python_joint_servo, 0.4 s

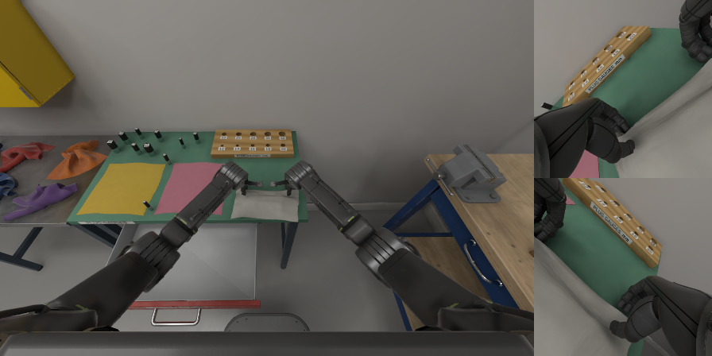R joints 34 12 -45 70 14 -65 39, 580 -84 835, -14 0 -99, 99 1 -14, 21, tips 13 24 104, 18 56 105, 4 58 105, -11 57 102, -23 59 92. L joints 33 11 -42 71 11 -67 38, 578 88 834, -14 0 -99, -99 -1 14, 16, tips 13 -28 103, 18 -54 105, 3 -58 105, -11 -54 102, -23 -55 92. Torso joints 833. Base. Head 0 52. Camera 130 0 1496, 61 0 -79, 0 -100 0
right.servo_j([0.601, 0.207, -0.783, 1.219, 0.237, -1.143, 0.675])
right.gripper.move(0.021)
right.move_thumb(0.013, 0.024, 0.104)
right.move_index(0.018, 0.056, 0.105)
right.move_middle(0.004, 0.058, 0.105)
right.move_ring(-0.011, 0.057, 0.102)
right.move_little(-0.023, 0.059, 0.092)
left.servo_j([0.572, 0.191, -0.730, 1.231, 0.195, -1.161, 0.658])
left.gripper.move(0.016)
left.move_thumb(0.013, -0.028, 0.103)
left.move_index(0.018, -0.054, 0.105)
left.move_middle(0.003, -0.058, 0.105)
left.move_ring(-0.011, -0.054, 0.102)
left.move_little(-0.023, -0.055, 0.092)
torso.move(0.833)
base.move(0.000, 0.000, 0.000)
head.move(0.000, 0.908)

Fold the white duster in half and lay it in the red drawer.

right.gripper.move(0.014)
right.move_thumb(0.013, 0.031, 0.102)
right.move_index(0.017, 0.053, 0.104)
right.move_middle(0.004, 0.057, 0.105)
right.move_ring(-0.011, 0.054, 0.102)
right.move_little(-0.023, 0.056, 0.092)
left.servo_j([0.572, 0.191, -0.730, 1.229, 0.194, -1.159, 0.658])
left.gripper.move(0.000)
left.move_thumb(0.014, -0.036, 0.101)
left.move_index(0.017, -0.048, 0.103)
left.move_middle(0.003, -0.053, 0.104)
left.move_ring(-0.011, -0.050, 0.102)
left.move_little(-0.023, -0.052, 0.092)
head.move(-0.002, 0.908)
